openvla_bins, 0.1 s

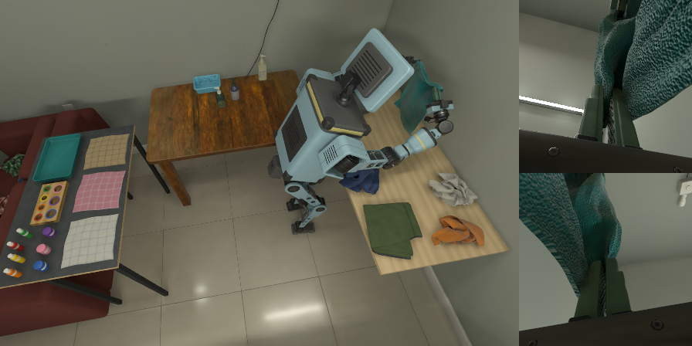R 915 -435 1412, -13 -99 10, -99 12 -3, 4. L 888 -593 1520, 10 48 -87, 99 -14 4, 7. Base. Camera 2207, -4 -55 -83

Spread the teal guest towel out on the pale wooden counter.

128 128 128 128 128 128 0 128 128 128 128 128 128 16 128 128 128
